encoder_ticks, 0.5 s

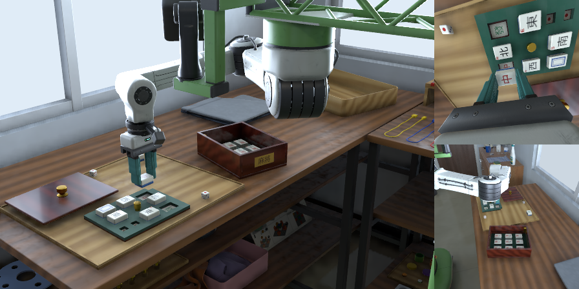R joints 43 89 -98 112 -94 83 -109, 718 87 76, 0 0 -100, 3 100 0, 39. Torso joints 315. Base. Camera -253 926 675, 60 -70 -38, -76 -65 -1
2539,3056,935,3320,975,2998,808,39,315,0,0,2048

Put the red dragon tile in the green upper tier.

2536,3028,899,3309,937,2973,806,28,315,0,0,2048
